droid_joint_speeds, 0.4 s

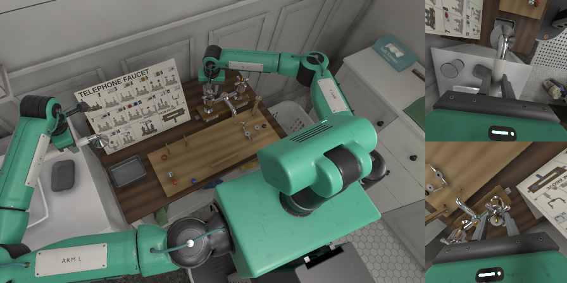R joints 86 18 -97 73 -91 81 -104, 682 -65 181, -1 0 -100, 35 94 -1, 38. L joints 103 79 -94 105 -85 98 -56, 506 498 343, 0 0 -100, -99 -13 0, 23. Torso joints 740. Base. Camera -6 270 1141, 41 -23 -88, -38 -92 7

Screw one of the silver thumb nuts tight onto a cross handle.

[0.00, -0.01, 0.00, -0.01, 0.00, 0.00, -0.01, 1.00, 0.00, 0.00, 0.00, 0.00, 0.00, 0.00, 0.00, 1.00, 0.000, 0.000, 0.000, 0.000]
